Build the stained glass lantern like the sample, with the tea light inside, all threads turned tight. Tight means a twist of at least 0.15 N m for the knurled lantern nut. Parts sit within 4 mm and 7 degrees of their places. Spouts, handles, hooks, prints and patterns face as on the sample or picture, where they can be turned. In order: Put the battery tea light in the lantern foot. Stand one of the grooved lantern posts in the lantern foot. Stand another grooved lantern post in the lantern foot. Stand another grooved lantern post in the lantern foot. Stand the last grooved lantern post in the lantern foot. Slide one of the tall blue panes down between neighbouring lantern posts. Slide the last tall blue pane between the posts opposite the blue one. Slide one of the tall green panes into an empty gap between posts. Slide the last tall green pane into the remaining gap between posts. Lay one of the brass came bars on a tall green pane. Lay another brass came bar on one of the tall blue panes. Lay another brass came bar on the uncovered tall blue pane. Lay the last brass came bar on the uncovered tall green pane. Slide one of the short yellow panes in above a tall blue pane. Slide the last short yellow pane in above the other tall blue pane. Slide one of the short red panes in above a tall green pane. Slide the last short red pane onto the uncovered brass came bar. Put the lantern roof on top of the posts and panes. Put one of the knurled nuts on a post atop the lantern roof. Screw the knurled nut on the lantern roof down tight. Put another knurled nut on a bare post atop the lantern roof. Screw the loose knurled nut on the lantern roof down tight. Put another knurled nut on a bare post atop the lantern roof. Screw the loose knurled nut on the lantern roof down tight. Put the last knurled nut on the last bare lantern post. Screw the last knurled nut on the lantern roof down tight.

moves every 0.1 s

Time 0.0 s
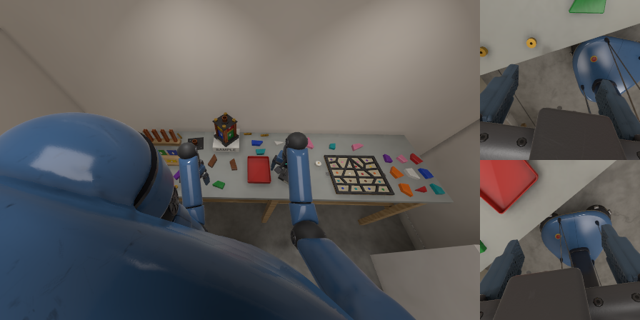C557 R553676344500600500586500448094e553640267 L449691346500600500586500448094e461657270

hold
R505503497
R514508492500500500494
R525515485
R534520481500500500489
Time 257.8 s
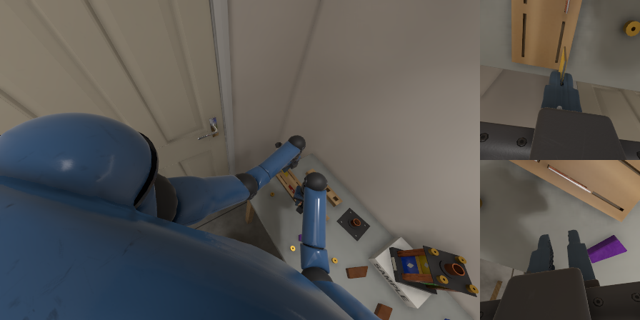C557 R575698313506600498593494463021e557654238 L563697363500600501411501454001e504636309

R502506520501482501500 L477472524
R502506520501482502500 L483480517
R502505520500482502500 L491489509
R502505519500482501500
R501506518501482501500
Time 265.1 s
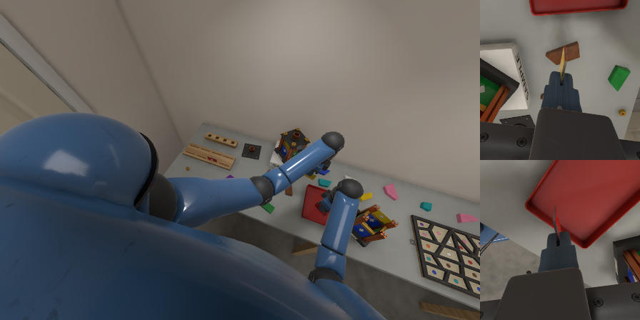C557 R599696306500600500589500546002e564654236 L584673342499600500440500420001e516630302

B504458429
B503459430
B503462434
B503466441
B503471450
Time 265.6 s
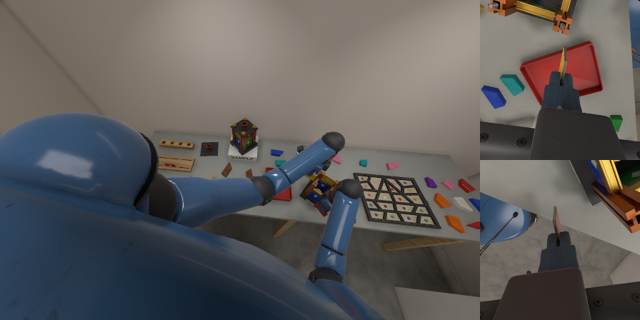C557 R599696306499600500589500546002e563654236 L584673342499600500440500420001e516630302

B503478462
B502486475
B501494489
hold
hold
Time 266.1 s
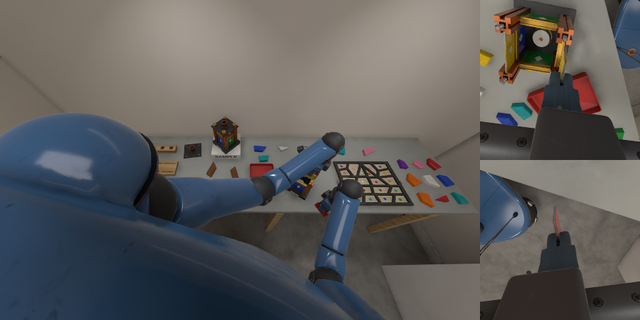C557 R599696306499600500589500546002e564654236 L584673342499600501440500420001e516630302

hold
hold
hold
hold
hold
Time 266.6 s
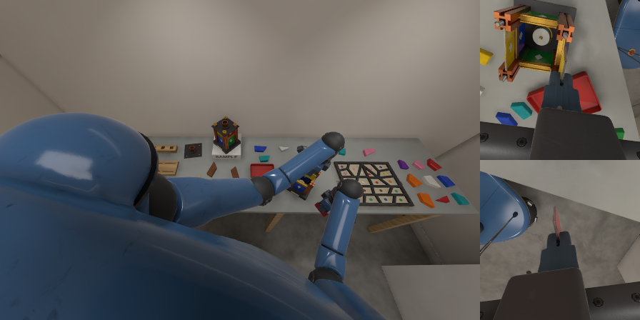C557 R599696306500600500589500546002e564654236 L584673342499600500440500420001e516630302

hold
hold
L495500505500499500500
L492500508
L494500506500499500500
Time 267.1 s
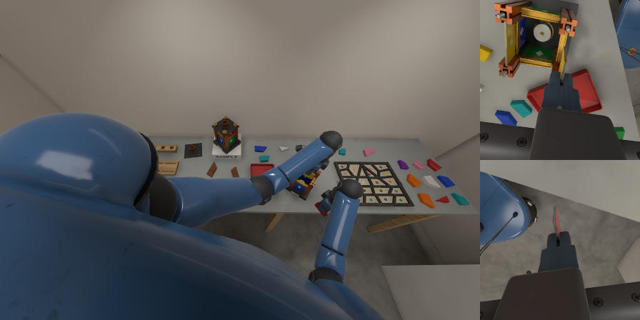C557 R599696306500600500589500546002e564654236 L582673344499600500441500419001e516630303

hold
L500499500
hold
hold
hold
L504503496499500498500
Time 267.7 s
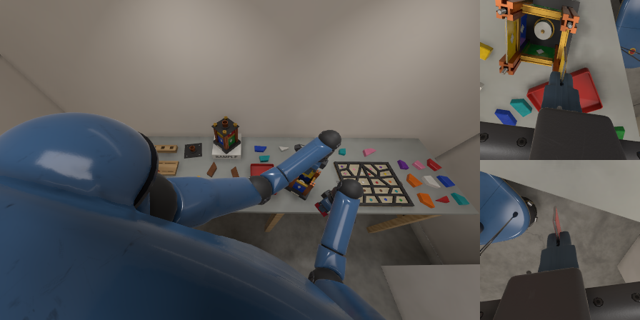C557 R599696306500600500589500546002e564654236 L582673344500600500442500419001e516630303

L507506492498501497500
L505510494497501496500
L501512497497500496500
L500510499
L500507500
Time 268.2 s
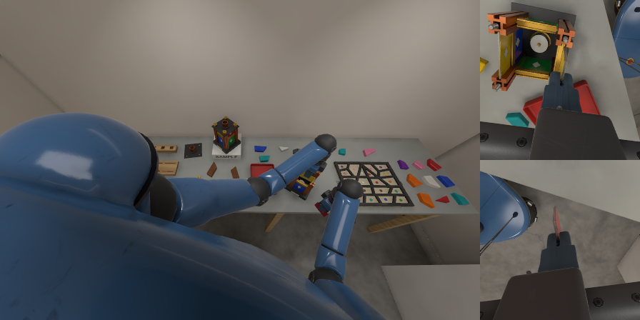C557 R599696306500600500589500546002e564654236 L584679342505600496441500419001e514632302

L500505500
L499503500
hold
L499500501
L499503500502500502500
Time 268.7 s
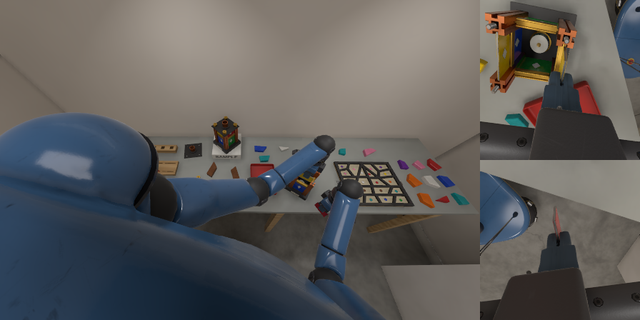C557 R599696306500600500589500546002e564654236 L584680342505600496441500419001e514632302

L500505499503500504500
hold
hold
hold
L500504500501500501500
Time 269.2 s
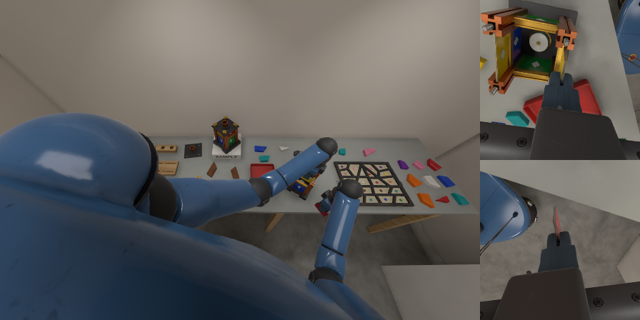C557 R599696306500600500589500546002e564654236 L584682342501600499441500419001e515632302

L500509500502500502500
L500513500
L500516500
L499515500
L499512500
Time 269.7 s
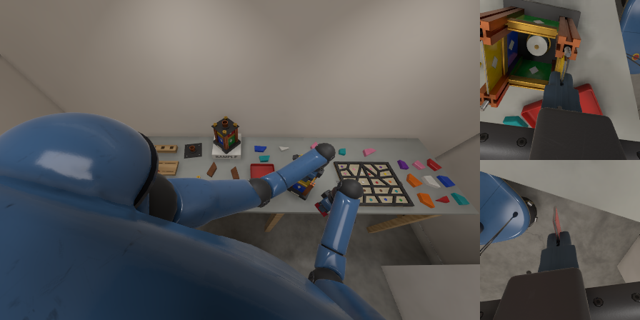C557 R599696306500600500589500546002e564654236 L584689342500600500441500419001e515632301

L499509500
L500506500
L500503500
hold
hold
L499500500500500501512
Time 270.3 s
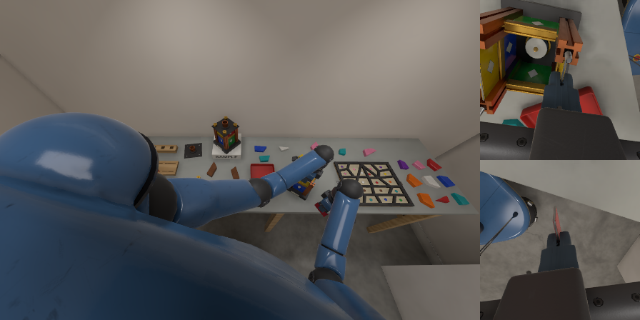C557 R599696306500600500589500546002e564654236 L584692342500600500441500419001e515632301

hold
hold
hold
hold
hold
hold
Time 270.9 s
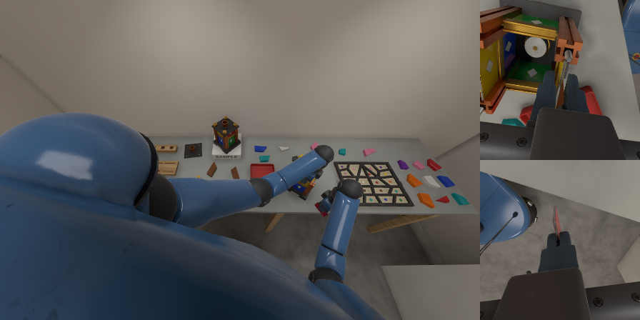C557 R599696306500600500589500546002e564654236 L584692342499600500441500419013e516631301

hold
hold
L500488500
R500499501500501500500 L499475500
R501496505500504500500 L496463500
R501493510500508500500 L489458500500501500503
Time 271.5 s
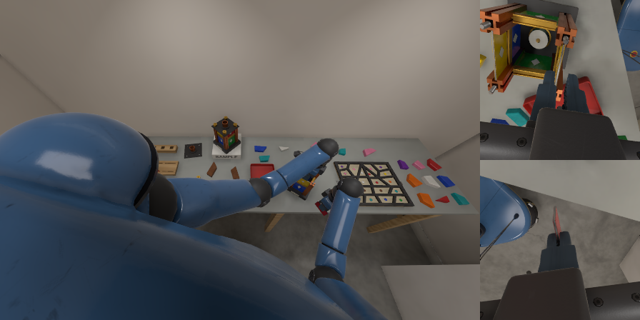C557 R599695308500600500591500542002e565654237 L583679342499600501441500419013e515632301

R502489515500512500500 L473473499500503500500
R503486520500516500500 L459497497500504500504
R503485522500517500500 L456519494499505500500
R503485523500518500500 L461533491499505500500
R504485522500518500500 L465539490500505500500
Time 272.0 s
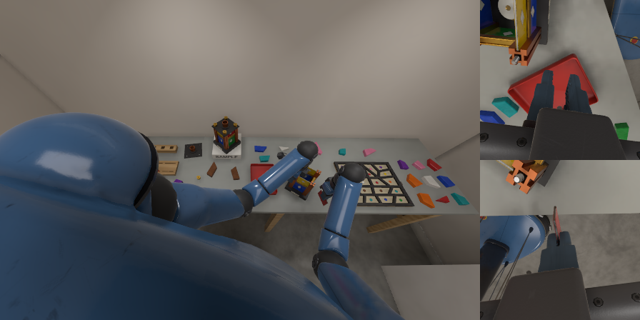C557 R601687319500600500599500512002e569649247 L563685339500600500434500425017e501644296

R504485522500518500500 L466540489500505500503
R504485522500518500500 L466539488500504500500
R504484522500517500500 L468537489500504500500
R504484522500517500500 L473530491500504500500
R503485523500518500500 L480522494500503500500
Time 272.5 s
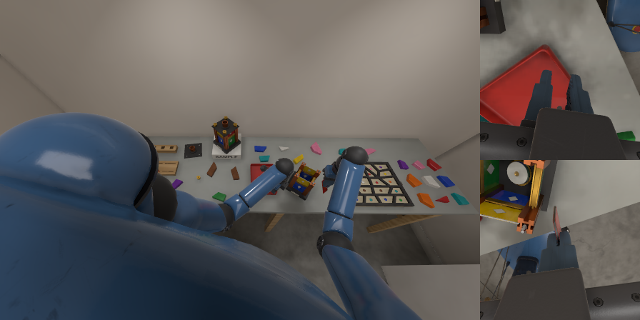C557 R604679331500600500597500477002e573642260 L546704334500600500428500430020e484653286

R503486523500518500500 L490511497
R503486522500518500500
R497488521500517500500
R490491519501516500500
R487496513501514500500
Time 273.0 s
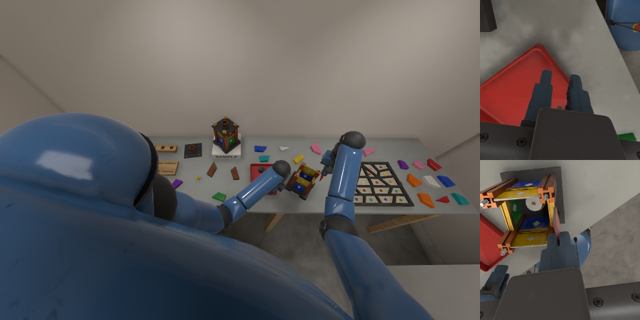C557 R601673343499600500585501447002e574634270 L544706333500600500428500431020e481654284

R487499506500510500500
R491501501500505500500
hold
hold
hold
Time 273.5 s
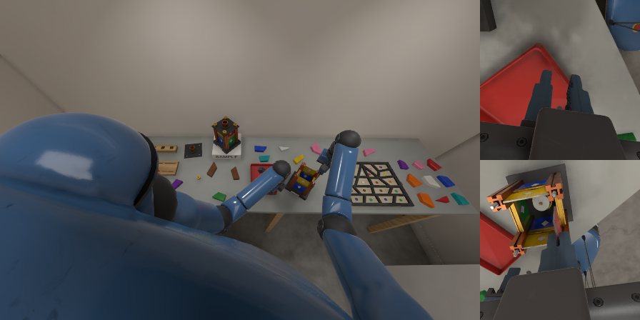C557 R599673344499600500581501441002e573634271 L545706333500600500428500431020e481654285

L500500500
R500500500
R499503500501500499500
R499507500503501498500
R500510499504501498500
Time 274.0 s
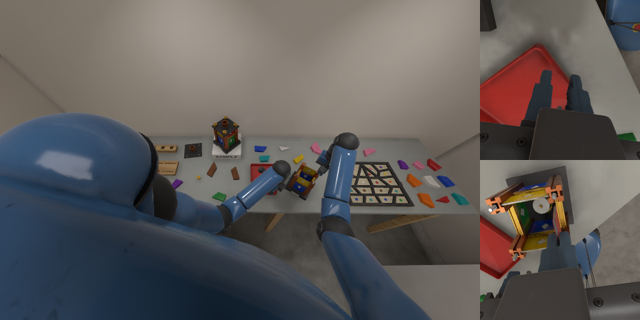C557 R599676344501600503581501441002e573636269 L545706333500600500428500431020e481654285

R500511500503500498500
R500510500502500498500
R500507500
R500505500
hold
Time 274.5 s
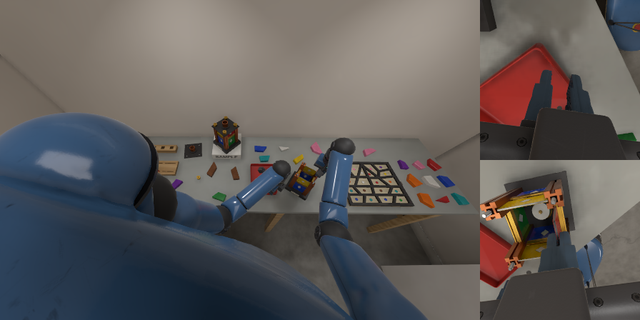C557 R599680344503600505581500441002e571638267 L545706333500600500428500431020e481654285

R499501499
R499501498
R499503499498500502500
R500504500496500503500
R500503500
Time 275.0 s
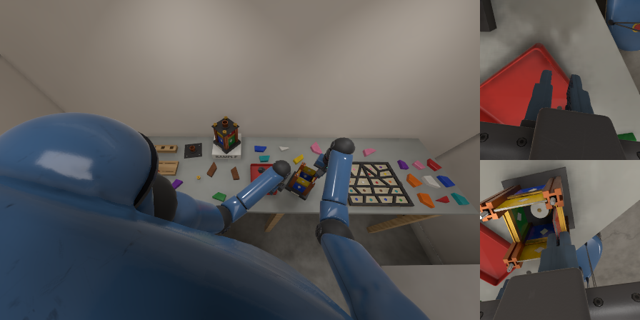C557 R599682344501600502581501441002e572637268 L544706333500600500428500431020e481654285

hold
hold
hold
hold
R500504500498500501500
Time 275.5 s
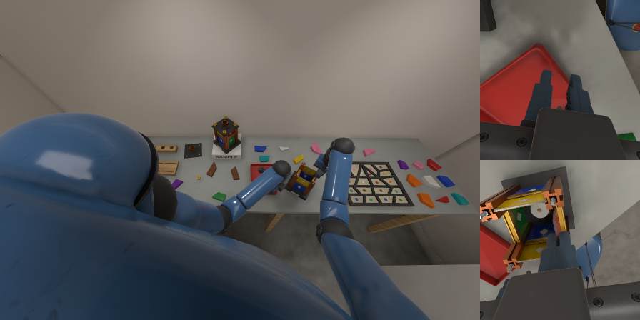C557 R599682344501600502581501441002e572637268 L545706333500600500428500431020e481654285

R501509500497500502500
R501513500
R500515500
R500514500
R500512500
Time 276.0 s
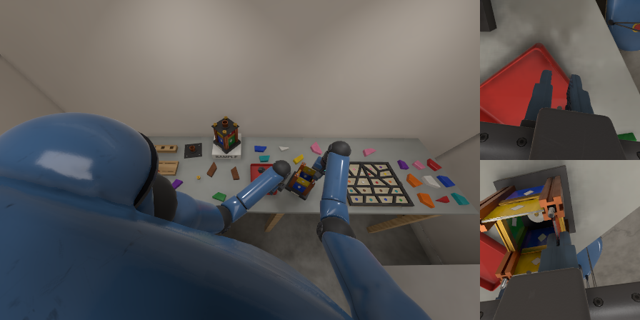C557 R599690344499600499581500441002e573636269 L545706333500600500428500431020e481654285

R500509500
R500506500
R500503500
hold
hold
R500500499500500500512
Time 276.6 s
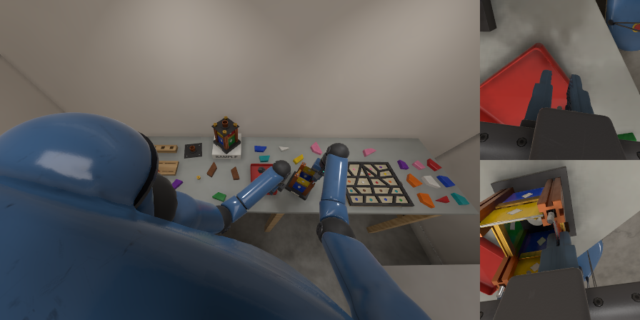C557 R599692344499600500581500441002e573636269 L545706333500600500428500431020e481654285

hold
hold
hold
hold
hold
hold
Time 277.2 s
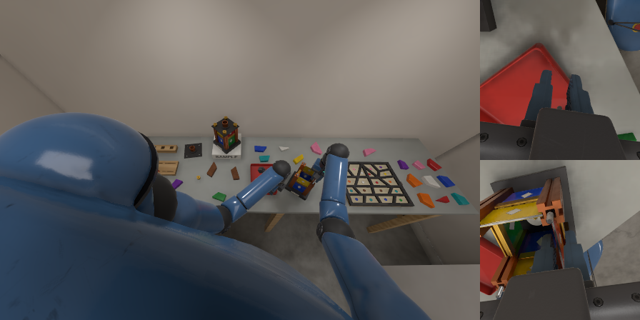C557 R599692344499600500581500441014e573636269 L545706333500600500428500431020e481654285

hold
R499489500
R500476500
R501463502
R502454505500500500525
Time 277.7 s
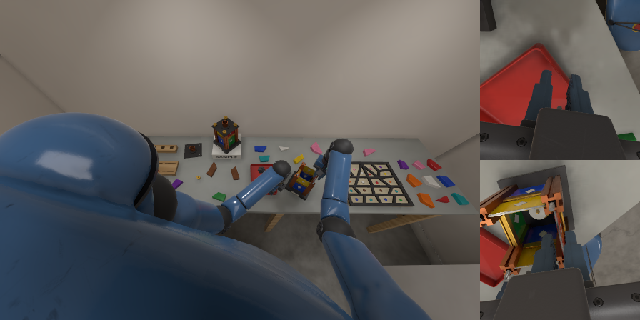C557 R599682344499600500581501441014e573635270 L545706333500600500428500431020e481654285

R504452513
R506457519499500500538
R506466519
R505476515
R503488508
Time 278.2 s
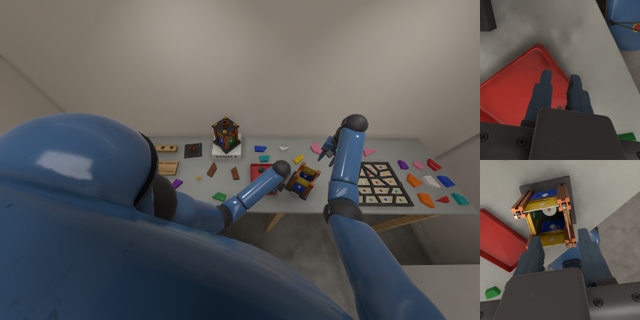C557 R602662352499600499581500441050e577624280 L545706333500600500428500431020e481654284

R501496502
hold
hold
hold
B501505506
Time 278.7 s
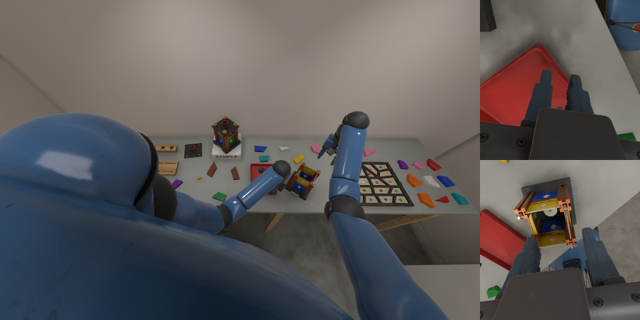C557 R602661353499600499581500441052e577623281 L545706333500600500428500431020e481654285

B504513516
B506523527
B508533537
B510542547
B511549556
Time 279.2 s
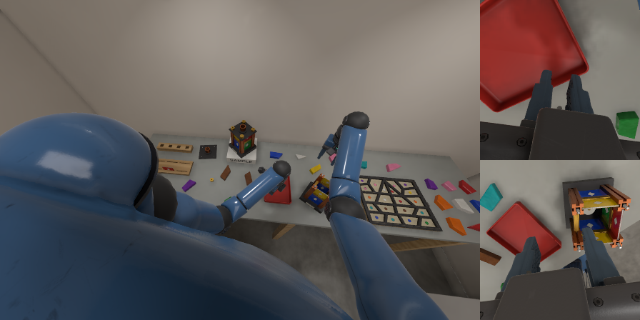C557 R602661353499600500581501441052e576623282 L544706334500600501428500431020e480654285

B512554563
R498499500500500500500 B512559568
B512562572
B512564575
B513565576
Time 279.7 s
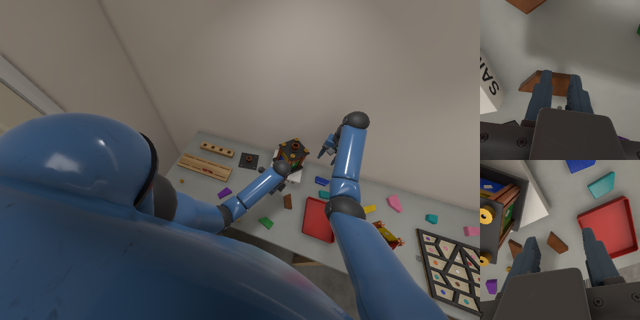C557 R602661353499600499581501441052e576623281 L544706333500600500428500431020e480654285

B513565575
B513562572
B512558567
B511553562
B510546554
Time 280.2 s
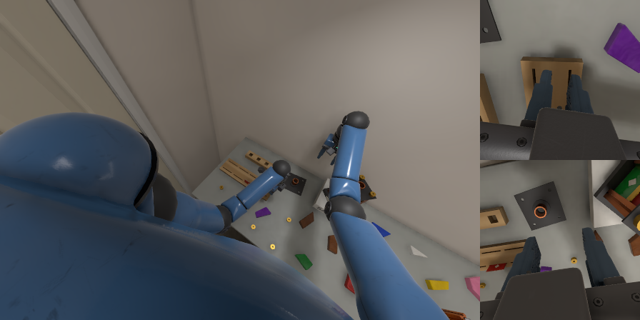C557 R602661353499600499581500441052e577622280 L545706333500600500428500431020e482654283

B509538546
B508530536
B506522526
B503512514
hold
